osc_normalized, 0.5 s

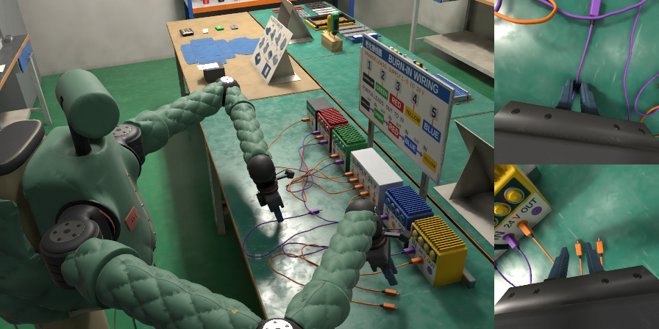R 844 -138 72, 41 -10 -91, -24 -97 0, 31. L 561 215 18, 23 5 -97, 22 -97 0, 15. Camera 517 -1076 1024, -3 85 -52, 100 -1 -7

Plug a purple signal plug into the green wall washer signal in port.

[0.000, -0.001, 0.000, 0.000, 0.000, 0.000, 0.44, 0.018, -0.010, 0.090, 0.003, -0.006, -0.003, 0.43]
